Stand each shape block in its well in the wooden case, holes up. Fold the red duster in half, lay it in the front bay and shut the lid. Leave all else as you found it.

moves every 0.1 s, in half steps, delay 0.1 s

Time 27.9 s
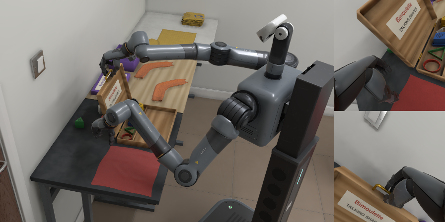C536 R446713607480598504404479520009t517532623i524558625m506558625r487540567e569684609 L447760546500600500575500434061t517492624i527415625m506414625r487460566e533755494

Rt500504500
Rt500503499i500498499m500498499r500500499
R510498497t501507497i500494498m500496498r500500497
R529494493t501511496i499493498m500494497
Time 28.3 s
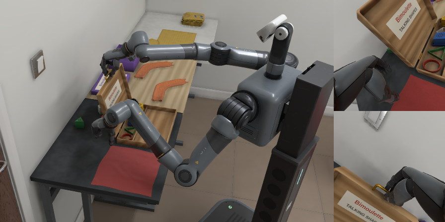C536 R446713607480598504404479520005t517535624i524556625m506557625r487540567e569684609 L447760546500600500575500434061t517492624i527415625m506414625r487460566e533755494

R547490492500500502500r500500497
R569488488502500504500r500500497
R588492482502500504500i500494498m500495498r500500497
R594496480500500504500r500500497e547530582
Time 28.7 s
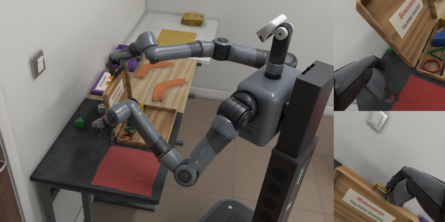C536 R458711604477597505405476520000t517538622i524554624m506555624r487540562e577688632 L447760546500600500575500434061t517492624i527415625m506414625r487460566e533755494

R594502480499500506500r500500497
R594510480501500506500
R594518480502500504500m500497499r500501497
R592526482501500506500
